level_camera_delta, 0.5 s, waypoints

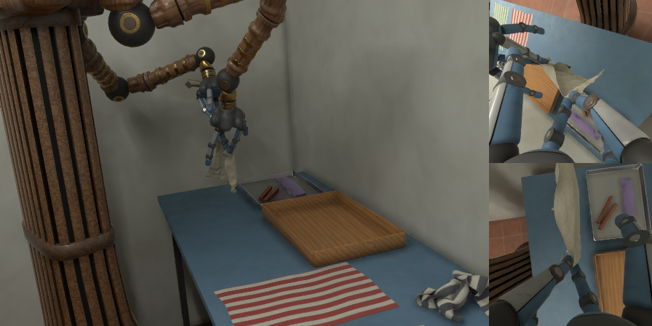R -98 427 1829, -10 91 39, 80 31 -52, 0, tips 0 -5 181, 116 0 177, -3 12 184, -116 0 177. L -138 351 2007, 12 87 -48, -98 17 6, 0, tips 0 9 182, 123 0 175, 0 -7 182, -116 0 177. Base. Camera 725, -2 26 97, 100 8 0

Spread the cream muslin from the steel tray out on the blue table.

R467506491497507506500t500522488i500500500m503466479r500500500 L465520496500501501501t500476485i507500495m500531481r500500500 B500500500
